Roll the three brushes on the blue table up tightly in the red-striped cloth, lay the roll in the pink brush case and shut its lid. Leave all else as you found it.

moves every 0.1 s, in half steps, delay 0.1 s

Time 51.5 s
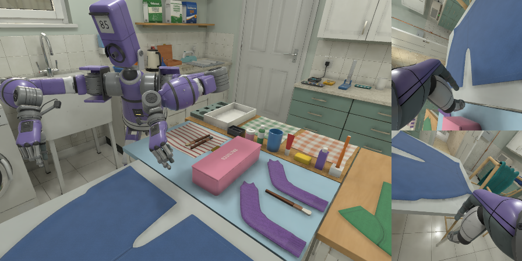C526 R374610407507600497529495405017t515524625i515569626m507543574r490540566e309572484 L487610406550585486517506598013t514473625i515433626m506457574r490459566e529556479

L613498487499522497500
L615496486499522497500
L615496486499522497500
L614496485501522496500
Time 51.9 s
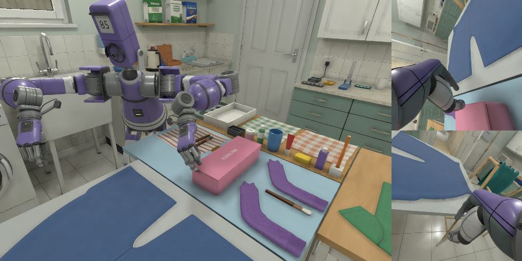C526 R374610407507600497529495405017t515524625i515569626m507543574r490540566e309572484 L511609402549584478532506594013t514473625i515433626m506457574r490459566e541563495

L614498485501522496500
L611496486499522497500
L617496485499522497500
L617496485501522496500
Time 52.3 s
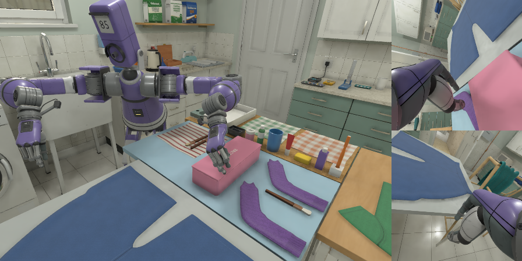C526 R374610407507600497529495405017t515524625i515569626m507543574r490540566e309572484 L535608399547583471547505588013t514473625i515433626m506457574r490459566e546568505

L614500485501522496500
L611504486501520496500
L614512485501520496500
L611520486501518496500
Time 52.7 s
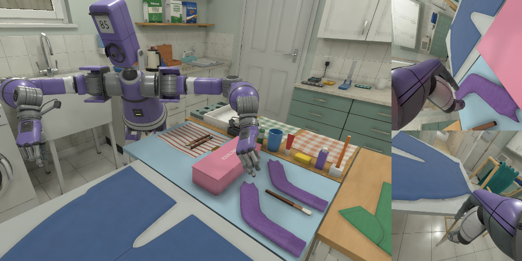C526 R374610407507600497529495405017t515524625i515569626m507543574r490540566e309572484 L558609396544583465559503581013t514473625i515433626m506457574r490459566e546570504

L604526486499516497500
L594532486499514497500
L572544490499510497500
L547554495499506497500
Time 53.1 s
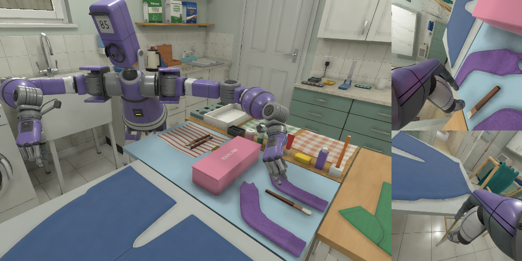C526 R374610407507600497529495405017t515524625i515569626m507543574r490540566e309572484 L577616393541582460567502574013t514473625i515433626m506457574r490459566e541574493

L524548497
L510536500
L503520499
hold
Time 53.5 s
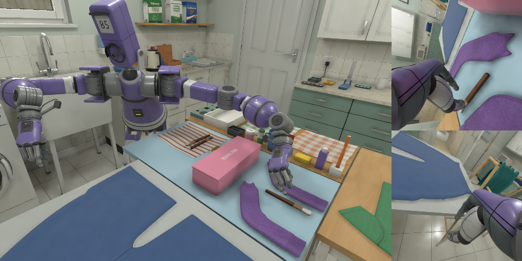C526 R374610407507600497529495405017t515524625i515569626m507543574r490540566e309572484 L580624393541582460568502574013t514473625i515433626m506457574r490459566e539578489

hold
hold
L498506499
L497516498
L494526494
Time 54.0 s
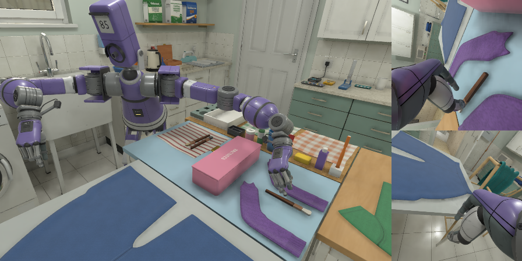C526 R374610407507600497529495405017t515524625i515569626m507543574r490540566e309572484 L580625393541582460568502574013t514473625i515433626m506457574r490459566e539579489

L494530494
L496530495
L498524499
L500516500500502500500
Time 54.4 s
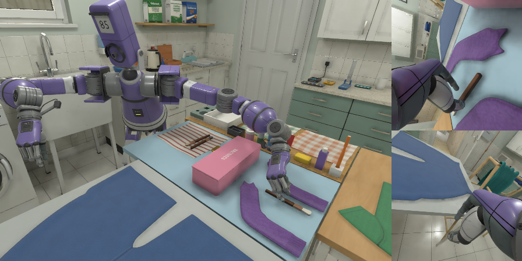C526 R374610407507600497529495405017t515524625i515569626m507543574r490540566e309572484 L579631392541582460568502574013t514473625i515433626m506457574r490459566e538582488

L500512500
hold
hold
Lt501500500
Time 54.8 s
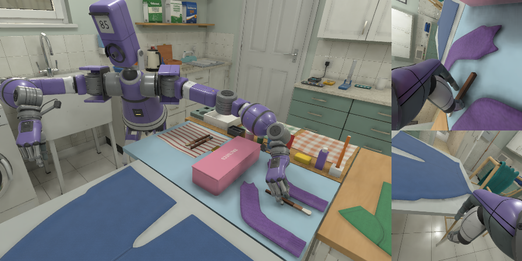C526 R374610407507600497529495405017t515524625i515569626m507543574r490540566e309572484 L579633392541582460568502573013t514473625i515433626m506457574r490459566e538582487

hold
Lt501496500i500504500
Lt501494500i500506500
Li500506500
Lt501494500i501507500
Lt501495500i501506500
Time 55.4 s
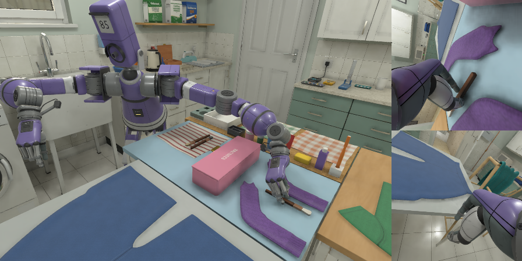C526 R374610407507600497529495405017t515524625i515569626m507543574r490540566e309572484 L579633392541582460568502573004t514468625i515440626m506457574r490459566e538582487

Lt501495500i501507500
Lt501498499i501504499
Lt501493498i501508497m500500499r500500499
Lt501489496i502511495m500500497r500500497
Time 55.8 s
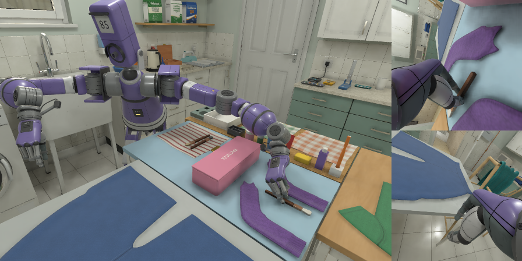C526 R374610407507600497529495405017t515524625i515569626m507543574r490540566e309572484 L579632392541582459568502573002t515466625i516442626m506457574r490459566e538582487

Lt501487496i502512495
Lt501491497i501508497m500500497r500500497
Lt501495499i501505499m500500497r500500497
Lm500500497
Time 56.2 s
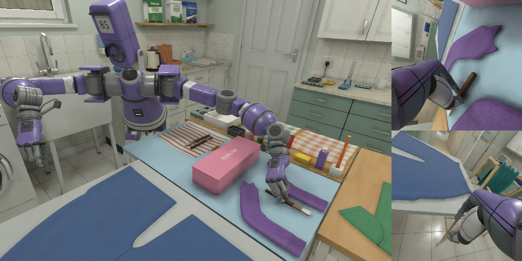C526 R374610407507600497529495405017t515524625i515569626m507543574r490540566e309572484 L579633392541582459568502573001t514465624i516443626m506456570r490459562e538582487

Lm500500497r500499498
Lt501493498i501507498m500500497r500499498
Lt501491497i501508497m500500497
L500500500t501490497i501509497m500500497r500499498
L500496500t501494498i501505498m500499498
L500486500m500499500
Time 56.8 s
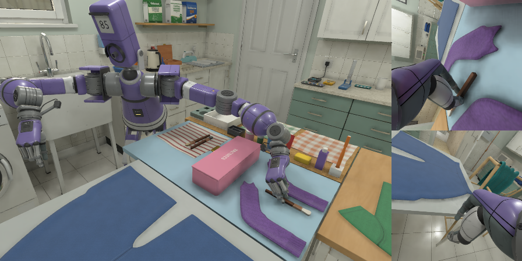C526 R374610407507600497529495405017t515524625i515569626m507543574r490540566e309572484 L579632392541582460568502573001t515466624i516443626m506456565r490458558e538582487

L500468500m500500501r500500501
L500450500e506470506
L497432501e507462507
L490418500e509458516
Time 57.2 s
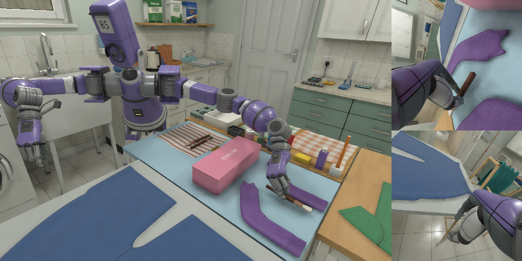C526 R374610407507600497529495405017t515524625i515569626m507543574r490540566e309572484 L579625392541582460568502573001t515466624i516442626m506456566r490458559e539577489

L473416501
L457426503
L457444503
L464464503
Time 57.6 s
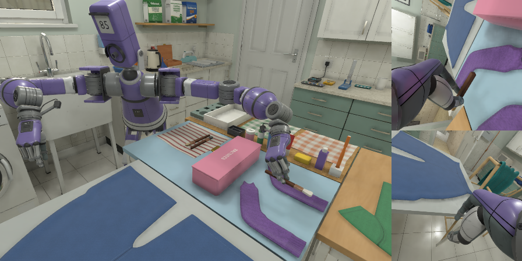C526 R374610407507600497529495405017t515524625i515569626m507543574r490540566e309572484 L573609392541582460568502573001t515466624i516442626m506456566r490458559e542570495

L480484501
hold
hold
hold
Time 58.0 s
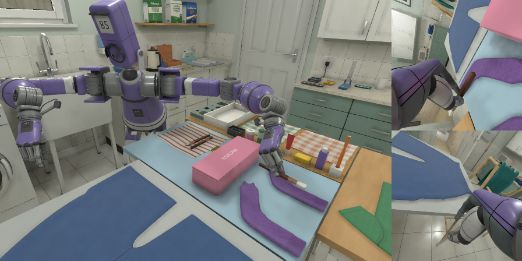C526 R374610407507600497529495405017t515524625i515569626m507543574r490540566e309572484 L569606392541582460568502573001t515466624i516442626m506456566r490458559e542569496

L485500497500498500500
L465500495
L435500492500496500500
L410502490500494500500e504490515
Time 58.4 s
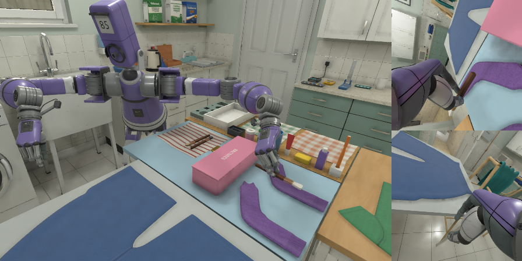C526 R374610407507600497529495405017t515524625i515569626m507543574r490540566e309572484 L562606391542582460567502574001t515466624i516442626m506456566r490458559e543569498

L394502489500492500500m500500501e502486508
L387502489500492500500t502492498i501507498m500499500e497482498
L387504489501492503500t502491498i501508498m500500499r500500499e492482487
L388502487501492503500t501490497i501510497m500500498r500500498
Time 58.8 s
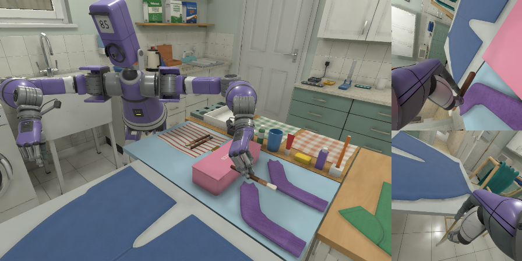C526 R374610407507600497529495405017t515524625i515569626m507543574r490540566e309572484 L539606389544582463563502578001t515465624i516442626m506455566r490458559e543566498

L390504488502492501500t501490497i501511496m500500497
L385502488500492500500t501489496i502512495r500499498
L385504488499492502500i502512496
L388502487499492502500e466480450
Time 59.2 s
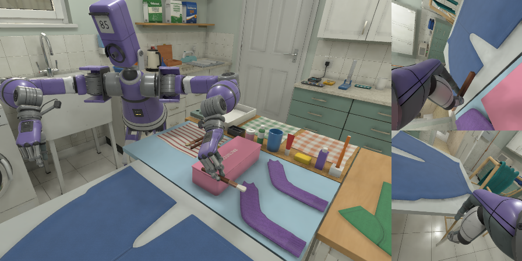C526 R374610407507600497529495405017t515524625i515569626m507543574r490540566e309572484 L516607387546582465558502581001t515465624i516443625m507455563r490457556e538563490

L386502486499492502500t501490497i501509497e458474445
L388502487500490500500t502489497i502511496
L385504488500490500500t501490497i501510496
L387504489500492500500t501493498i501506498
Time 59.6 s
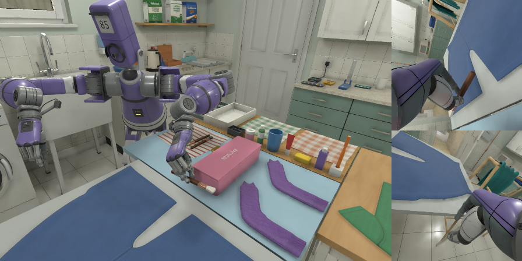C526 R374610407507600497529495405017t515524625i515569626m507543574r490540566e309572484 L493607384548582468553502585001t515465624i516443625m507455563r490457556e528558478

L388502487500492500500t501494499i501505499m500500501r500501501e432486440
L385502488500492500500m500500502r500501502e422482440
L392502488500492500500m500500503e420486446
L400504491500494500500r500501502e425494454
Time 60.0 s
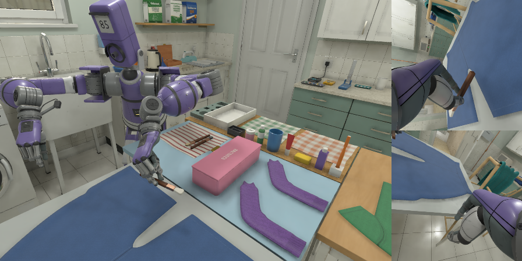C526 R374610407507600497529495405017t515524625i515569626m507543574r490540566e309572484 L470608381550582471548502588002t515465625i516442626m507455565r490458558e513556466

L423502492499496502500e439496466
L448502494499496502500
L478498497
L491500499500500500500
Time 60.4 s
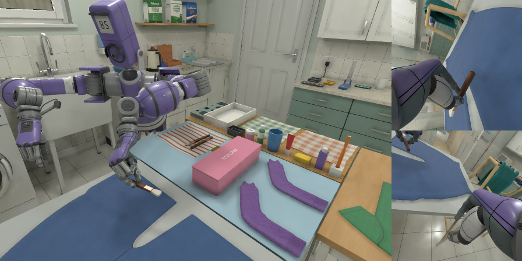C526 R374610407507600497529495405017t515524625i515569626m507543574r490540566e309572484 L458608380551582473545502589002t515465625i516442626m507455566r490458559e503555460

L500500500
hold
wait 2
B498500503
B493499510
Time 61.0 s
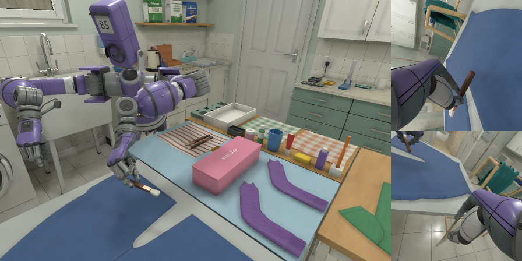C526 R374610407507600497530495405017t515524625i515569626m507543574r490540566e310572484 L458608380551582473545502589002t515465625i516442626m507455566r490458559e504555461

B486497521
B478495534
B470493545
B464492554
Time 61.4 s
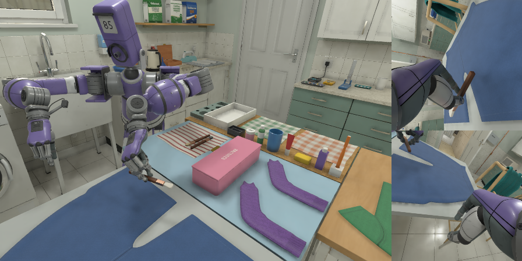C526 R385610411507600498538495408017t515524625i515569626m507543574r490540566e314572482 L471608392553582477537502593002t515465625i516442626m507455566r490458559e509555476

B459491563
B455489570
B451488576
B448487580
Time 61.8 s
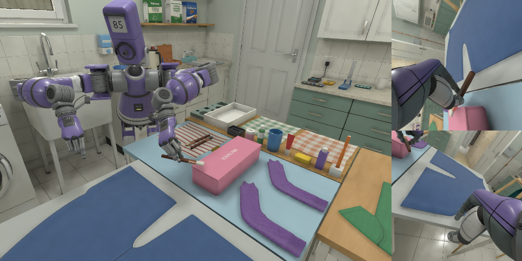C526 R408610425507600499555495417017t515524625i515569626m507543574r490540566e324572480 L496608423556582488518502598002t515465625i516442626m507455566r490458559e517555513

B447486582
B446485584
B448486581
B450488577
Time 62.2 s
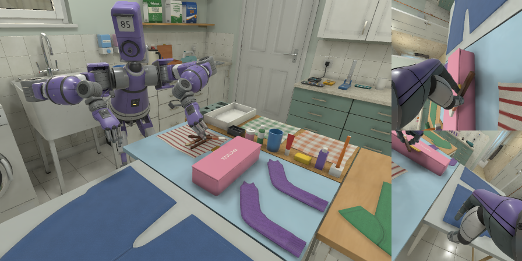C526 R430610447507600501573495432017t515524625i515569626m507543574r490540566e336572480 L516608466557582501494502600002t515465625i516442626m507455566r490458559e516555558

B453489573
B457489567
B461490560
B468492550
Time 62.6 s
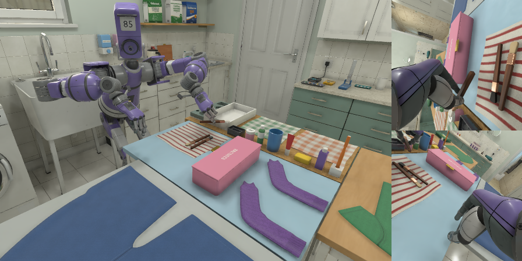C526 R445610469507600502585495448017t515524625i515569626m507543574r490540566e346572483 L526608504556582513475502597002t515465625i516442626m507455566r490458559e507555594

B474495540
Lt500495498m500501501 B481497529
B489498518
hold
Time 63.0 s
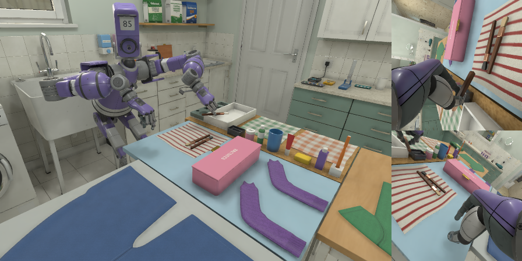C526 R450610480507600503590495456017t515524625i515569626m507543574r490540566e350572485 L527608522555582518466502594001t515466624i516442626m507456567r490458559e500555610

hold
hold
hold
hold
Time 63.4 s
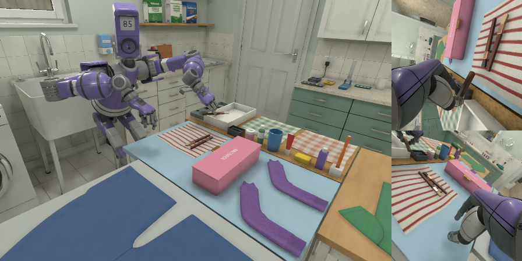C526 R451610479507600503590495456017t515524625i515569626m507543574r490540566e351572484 L528608522555582518466502594001t515466624i516442626m507456567r490458559e500555610

hold
hold
R499500497 L491502489500496500500
R497502493 L478506478500490500500
R493504488 L461512457500480500500
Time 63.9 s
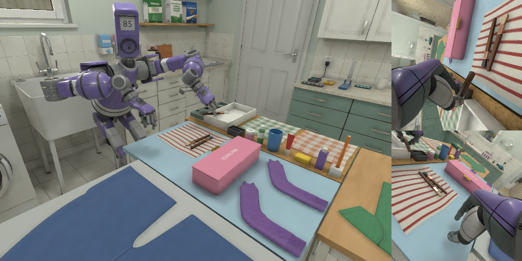C526 R451610479507600503590495456017t515524625i515569626m507543574r490540566e350572485 L527608521554582519464502593001t515466624i516442626m507456567r490458559e499555607

R491506484 L447518440500472500500
R491508482 L433522428500468500500t501494499i501507498e440516385
R492508480 L431524427500466500500i501506498m500500499e426518388
R491506482e499504502 L430532429500466500500e418534389
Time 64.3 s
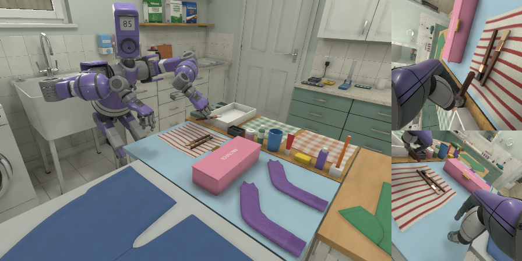C526 R449612476507600503590495456017t515524625i515569626m507543574r490540566e349573485 L515612509549582529446502584001t515466624i516443626m507456567r490458559e488559586

R491506482e492500502 L434538436501470498500e418556404
R493504486 L445550449501476498500e427574422
R496504492 L459556465500482500500e444576450
R499500497 L477552480498488499500e462562470
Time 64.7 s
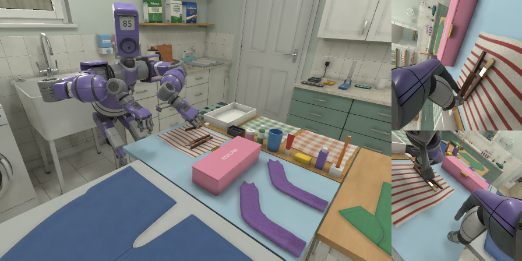C526 R448613472507600503590495456017t515524625i515569626m507543574r490540566e347573485 L502621497542582539430501572001t515466625i516443626m507456566r490458559e473572569

L491544492e483548489
L499534497e495534497
L500526500e500524500
R500500500 L500516500e500516500
